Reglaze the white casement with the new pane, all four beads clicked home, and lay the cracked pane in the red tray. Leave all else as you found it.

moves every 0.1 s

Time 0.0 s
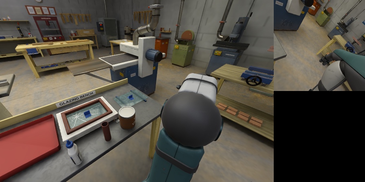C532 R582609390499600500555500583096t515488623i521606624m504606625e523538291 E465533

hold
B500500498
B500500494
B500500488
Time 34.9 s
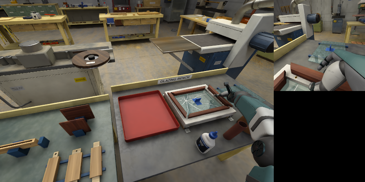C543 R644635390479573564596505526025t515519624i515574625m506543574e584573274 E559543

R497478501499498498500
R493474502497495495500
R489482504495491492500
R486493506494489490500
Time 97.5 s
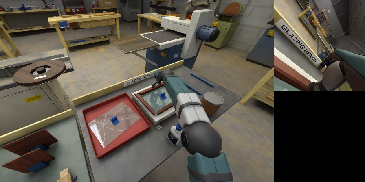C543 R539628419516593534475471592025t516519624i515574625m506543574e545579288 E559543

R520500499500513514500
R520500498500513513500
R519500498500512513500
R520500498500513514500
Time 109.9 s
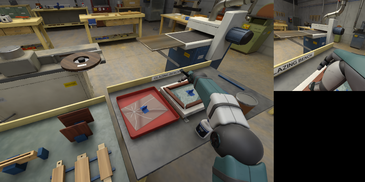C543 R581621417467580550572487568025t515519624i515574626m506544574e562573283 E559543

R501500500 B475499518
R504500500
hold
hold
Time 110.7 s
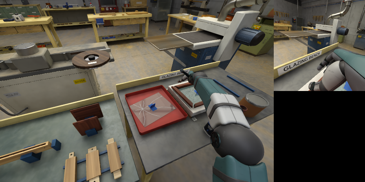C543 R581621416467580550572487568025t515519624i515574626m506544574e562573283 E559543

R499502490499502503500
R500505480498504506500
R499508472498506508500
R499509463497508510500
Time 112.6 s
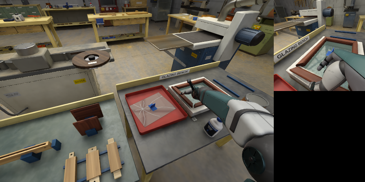C543 R580631389458574552585513551021t515521624i515571625m506544574e560555266 E559543

R500514499t501507499i501494499m500500499
R500513499t500501500i500499500m500500501
R500511500t500499501i500502501
R500506500i499504501
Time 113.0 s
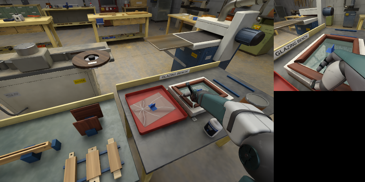C543 R580636389458574552585513551017t515524624i516569625m506543574e560556268 E559543

hold
hold
Rt500507500i500495500
hold
Rt500507500i500495500
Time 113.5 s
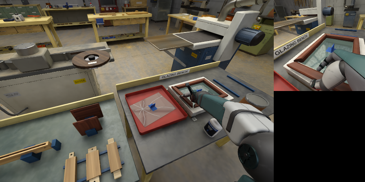C543 R580637389458574552585513551015t515526625i515569626m506543574e560556268 E559543

Rt500506500i500495500
Rt500501499i500499499
Rt500506498i501493498m500500499
Rt501512496i502487496m500500497
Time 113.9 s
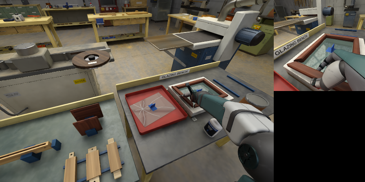C543 R580637389458574552585513551010t515529624i515566625m506544574e560556268 E559543

Rt501516495i502484495
R500499500m500500497
R500497500m500500497
R500496499m500500497
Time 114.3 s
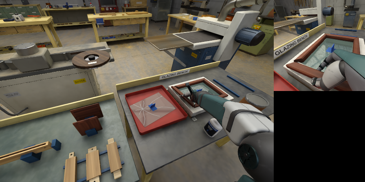C543 R580636389458574552585513551008t515531624i515565625m506544570e560556268 E559543

R500497499m500500497
hold
Rm500500497
hold
R501500500500501501500m500500497
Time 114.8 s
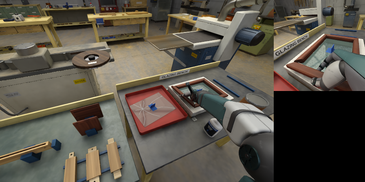C543 R580636389458574552585513551008t515531624i515565625m506544566e560556268 E559543

R502500501500503503500
R505500502499505505500
R507500502498506506500m500501498
R509501503498505505500
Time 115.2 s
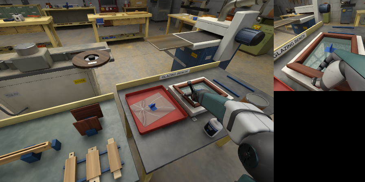C543 R582636390456572554587519545008t515531624i515565625m506544564e561557269 E559543

R511500504500503501500
R510502503
R507503502
R503504501
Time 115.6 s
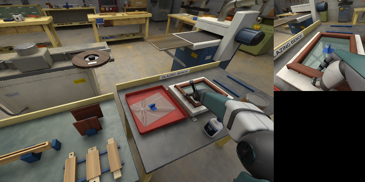C543 R585637391457571555588520543009t515531624i515565625m506545563e562558270 E559543

R500504499
R499504499
R498503499
R498502499
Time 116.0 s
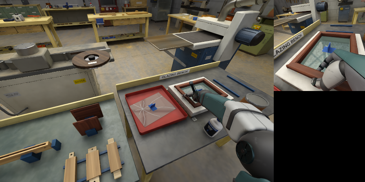C543 R585638391457571555588520543009t515530624i515565625m506545563e562559270 E559543

R499503500
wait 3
Rt501508498i501493498
Rt499500500i500499500
Rt500498500i500502500
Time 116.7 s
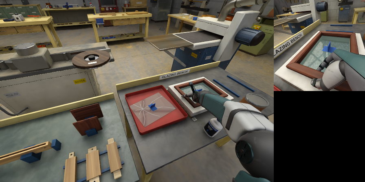C543 R585639391457571555588520543011t514529624i515565625m506545563e563559271 E559543

Rt500496500i500504500
Rt501491500i500509500m500499503
Rt501491500i500509500m500499507
Rt501494500i500505500m500498507
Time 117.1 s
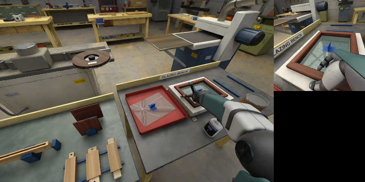C543 R585639391457571555588520543024t515520624i515574625m506543567e562559271 E559543

Rt500498500m500500506
Rm500500505
hold
R500497500
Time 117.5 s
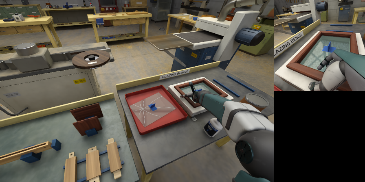C543 R585639391457571555588520543025t515519624i515575625m506543573e562559271 E559543

R500492500m500501502
R501485500500499499500
R502480501501497496500
R504483504502494493500
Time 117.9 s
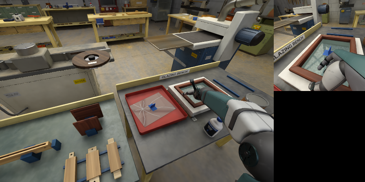C543 R585632391458573554587517546025t515519624i515575625m506544574e562557269 E559543

R506492506503492489500
R507498506503491487500
R507499506503490486500
R506500506503491486500
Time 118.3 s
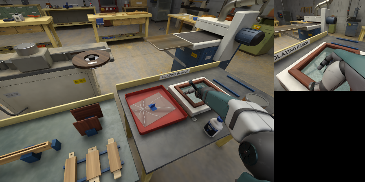C543 R588631394465578552582498558025t515519624i515575625m506544575e563558270 E559543

R506501506503492487500
R504504505503494490500
R502509502
R500514500
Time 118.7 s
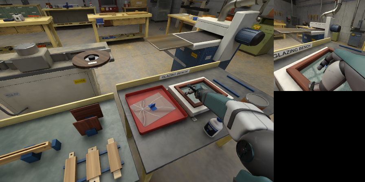C543 R590633396471580553577487563025t517520624i515575625m506544575e564560271 E559543

R500517500
R500520501499500500500
R501521502t496498501
R502518501t492496501
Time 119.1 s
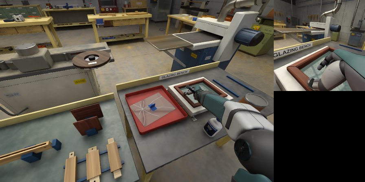C543 R589635396470579553577487563019t524525623i515575625m506544575e564560273 E559543

R503513501t488493501
R503504501t487491502
R504492501t485490501
R504484500t484489501
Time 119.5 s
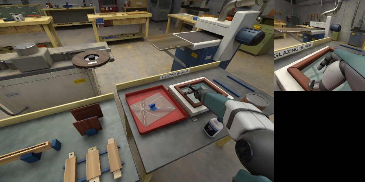C543 R590633396470580552577488563025t514519624i515575625m506544575e564560271 E559543

R503482498t487491500
R501487499t501500500
R501494500t507504500
hold
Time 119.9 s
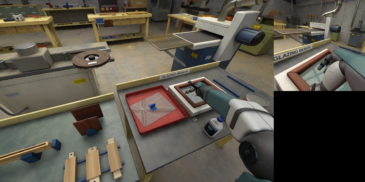C543 R590628396470580552577487563028t511517625i515575625m506544575e563558270 E559543

Rt504503500
hold
R499498497t501487500i500513501
R498493494t501475500i500524501
R497484488t500472498i500525499
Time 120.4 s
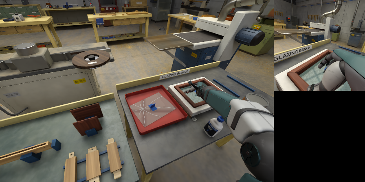C543 R590627394470580552577487563044t515507625i515588627m506544575e563557268 E559543

R496475481t500481498i500517497
R494467473
R493462469
R492461469
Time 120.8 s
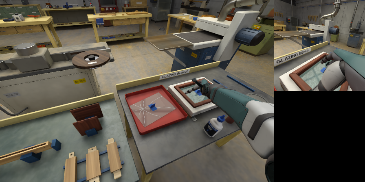C543 R588614384471580553577487563071t515488623i515605624m506544575e560548257 E559543

R493464472
R494471478
R496481485
R498490492
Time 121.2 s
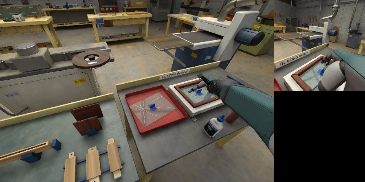C543 R585602375471580553577487562071t515488623i515605624m506544575e557541245 E559543

hold
R500499499500500500500
R500500500
hold
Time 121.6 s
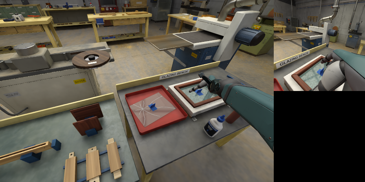C543 R585601374471580553577487562071t515488623i515605624m506544575e556541244 E559543

hold
hold
hold
hold
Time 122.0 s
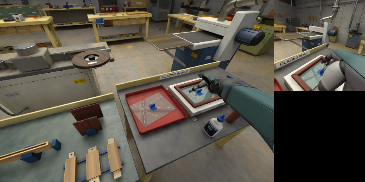C543 R585601374471580553577487562071t515488623i515605624m506544575e556541244 E559543

hold
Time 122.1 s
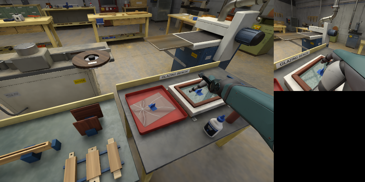C543 R585601374471580553577487562071t515488623i515605624m506544575e556541244 E559543

hold
hold
hold
hold
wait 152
done
